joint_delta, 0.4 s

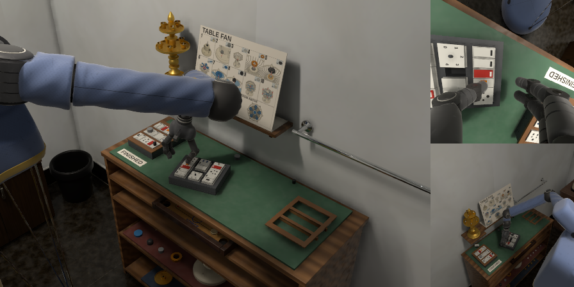R joints 73 38 -99 95 -66 -7 36, 716 -159 88, -6 17 -98, -32 93 18, 55, tips 0 -42 178, 15 36 178, -15 36 178. Torso joints 917. Base. Camera -388 -1335 1238, 62 55 -56, 66 -75 -1

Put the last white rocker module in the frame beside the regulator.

R498491522501530484499484t500513497i500493499m500493499 B500500500
